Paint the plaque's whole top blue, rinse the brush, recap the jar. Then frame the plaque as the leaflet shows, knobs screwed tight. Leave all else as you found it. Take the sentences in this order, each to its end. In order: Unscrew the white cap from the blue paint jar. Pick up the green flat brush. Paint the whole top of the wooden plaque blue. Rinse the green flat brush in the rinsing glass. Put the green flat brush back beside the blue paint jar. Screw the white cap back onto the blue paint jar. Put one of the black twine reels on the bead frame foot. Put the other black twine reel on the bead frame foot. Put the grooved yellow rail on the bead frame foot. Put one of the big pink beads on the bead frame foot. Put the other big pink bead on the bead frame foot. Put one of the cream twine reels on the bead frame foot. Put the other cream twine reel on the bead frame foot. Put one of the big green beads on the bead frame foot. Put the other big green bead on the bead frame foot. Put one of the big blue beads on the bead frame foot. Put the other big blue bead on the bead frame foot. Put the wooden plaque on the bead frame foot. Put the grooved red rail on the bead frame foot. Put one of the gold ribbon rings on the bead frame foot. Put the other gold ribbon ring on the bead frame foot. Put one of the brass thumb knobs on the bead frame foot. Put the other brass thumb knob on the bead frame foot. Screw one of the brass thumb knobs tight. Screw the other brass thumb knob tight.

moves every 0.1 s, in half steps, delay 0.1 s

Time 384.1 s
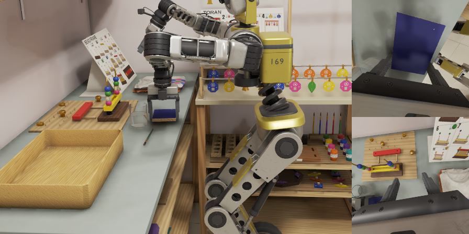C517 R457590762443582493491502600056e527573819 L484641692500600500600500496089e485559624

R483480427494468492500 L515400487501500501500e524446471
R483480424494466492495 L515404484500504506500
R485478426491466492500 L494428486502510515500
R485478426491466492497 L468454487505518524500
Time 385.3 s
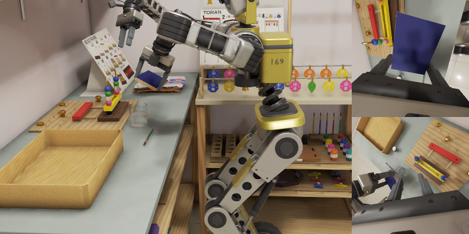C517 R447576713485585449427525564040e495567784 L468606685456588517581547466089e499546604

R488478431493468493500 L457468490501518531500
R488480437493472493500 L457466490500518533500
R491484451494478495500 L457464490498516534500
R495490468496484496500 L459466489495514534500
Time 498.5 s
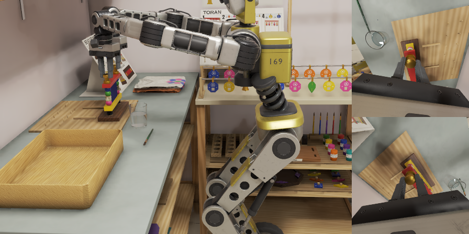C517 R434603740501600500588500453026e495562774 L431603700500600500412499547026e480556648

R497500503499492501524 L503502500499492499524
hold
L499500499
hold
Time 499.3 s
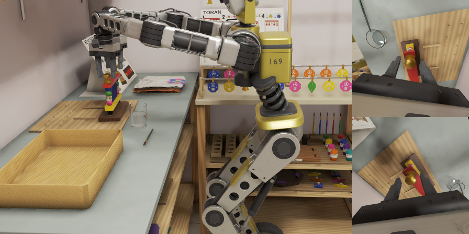C517 R434603740500600500590500456050e496562774 L431603700500600500410500544050e480556648

R518452531 L513452466
R532454560501500499513e526474554 L522454436500500500513
R539460575e539468569 L527460418
R542470578500500500506e542474572 L530468416500500500506
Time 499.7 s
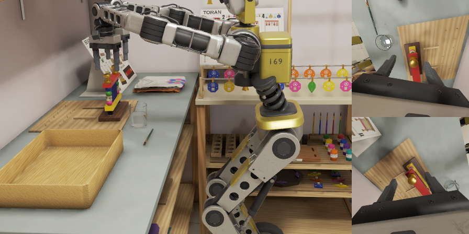C517 R438593749500600500590500456074e501555785 L434593690500600500410500544074e482550635

R536478564e539478558 L526478431
R526486543e530478536 L517486453
R512494522 L508494477
L501498493
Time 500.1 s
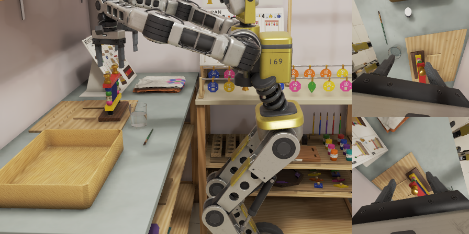C517 R446589761500600500590500456080e508552794 L439589677500600500410500544080e485549623

L500500500
hold
hold
hold
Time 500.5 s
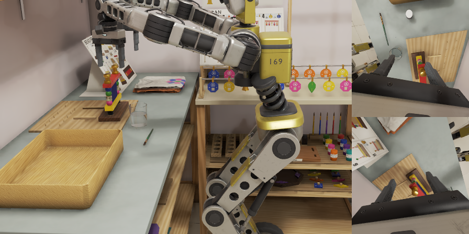C517 R445589761500600500590500456080e508552794 L439589677500600500410500544080e485549623

hold
hold
hold
hold
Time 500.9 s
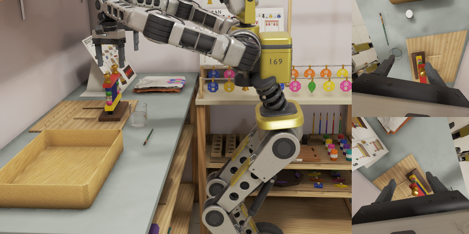C517 R445589761500600500590500456080e508552794 L439589677500600500410500544080e485549623

hold
hold
hold
hold
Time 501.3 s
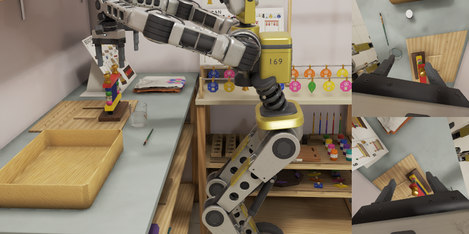C517 R445589761500600500590500456080e508552794 L439589677500600500410500544080e485549624

hold
hold
hold
hold
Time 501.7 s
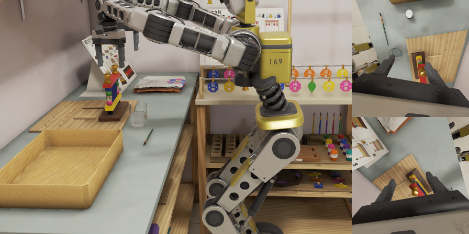C517 R445589761500600500590500456080e508552794 L439589677500600500410500544080e485549624

done
